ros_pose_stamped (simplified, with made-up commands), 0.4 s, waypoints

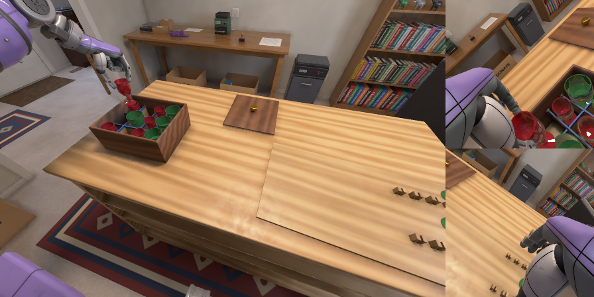R 345 -340 291, 0 0 -100, 100 0 0, 96, tips 15 -12 123, 21 106 124, 4 106 125, -13 107 122. L 545 517 212, 0 0 -100, -97 23 0, 23, tips 16 -20 124, 15 -72 125, 7 -45 63, -10 -43 56. Base. Head 20 48. Camera 171 28 459, 63 23 -74, 34 -94 0
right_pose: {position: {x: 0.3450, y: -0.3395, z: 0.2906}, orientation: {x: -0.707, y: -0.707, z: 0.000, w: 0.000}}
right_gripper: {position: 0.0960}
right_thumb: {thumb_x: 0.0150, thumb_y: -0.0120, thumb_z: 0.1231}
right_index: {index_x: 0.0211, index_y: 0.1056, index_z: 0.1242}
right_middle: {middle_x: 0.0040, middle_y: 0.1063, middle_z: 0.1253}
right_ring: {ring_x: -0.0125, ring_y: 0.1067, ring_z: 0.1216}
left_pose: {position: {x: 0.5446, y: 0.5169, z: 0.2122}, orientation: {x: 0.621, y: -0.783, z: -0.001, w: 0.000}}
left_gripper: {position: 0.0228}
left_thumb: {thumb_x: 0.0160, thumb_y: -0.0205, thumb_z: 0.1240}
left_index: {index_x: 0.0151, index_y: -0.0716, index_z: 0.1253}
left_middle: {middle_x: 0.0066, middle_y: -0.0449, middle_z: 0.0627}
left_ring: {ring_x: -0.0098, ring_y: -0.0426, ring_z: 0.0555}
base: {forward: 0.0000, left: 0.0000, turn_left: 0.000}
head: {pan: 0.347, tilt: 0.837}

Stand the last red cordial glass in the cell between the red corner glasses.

right_pose: {position: {x: 0.3449, y: -0.3402, z: 0.2904}, orientation: {x: -0.707, y: -0.707, z: 0.000, w: 0.001}}
right_thumb: {thumb_x: 0.0149, thumb_y: -0.0120, thumb_z: 0.1231}
left_pose: {position: {x: 0.5445, y: 0.5162, z: 0.2127}, orientation: {x: 0.621, y: -0.783, z: -0.002, w: 0.000}}
left_gripper: {position: 0.0078}
left_thumb: {thumb_x: 0.0168, thumb_y: -0.0335, thumb_z: 0.1212}
left_index: {index_x: 0.0170, index_y: -0.0591, index_z: 0.1231}
left_middle: {middle_x: 0.0066, middle_y: -0.0449, middle_z: 0.0626}
left_ring: {ring_x: -0.0098, ring_y: -0.0419, ring_z: 0.0562}
base: {forward: -0.0045, left: 0.0277, turn_left: 0.036}
